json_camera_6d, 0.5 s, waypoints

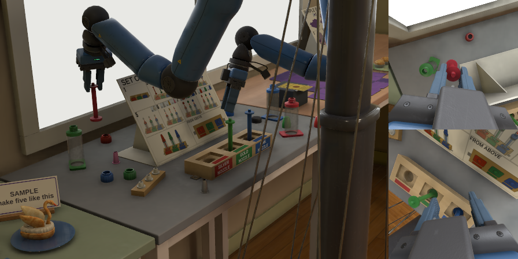R 105 -70 1910, -27 96 10, -11 -13 99, 61. L -305 -132 1832, -13 79 60, 90 -16 41, 27. Base. Camera 1554, -3 -94 -33
{"right": {"position": [0.105, -0.070, 1.910], "rotation": [-0.958, -0.250, -0.141, -0.111, -0.132, 0.985], "gripper": 0.061}, "left": {"position": [-0.305, -0.132, 1.832], "rotation": [-0.423, -0.589, 0.688, 0.897, -0.163, 0.412], "gripper": 0.027}, "base": [0.000, 0.000, 0.000]}

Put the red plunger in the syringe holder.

{"right": {"position": [0.141, -0.074, 2.053], "rotation": [-0.514, -0.306, 0.802, 0.855, -0.107, 0.507], "gripper": 0.061}, "left": {"position": [-0.208, -0.082, 1.737], "rotation": [-0.381, -0.592, 0.710, 0.918, -0.153, 0.366], "gripper": 0.000}, "base": [0.000, 0.000, 0.000]}
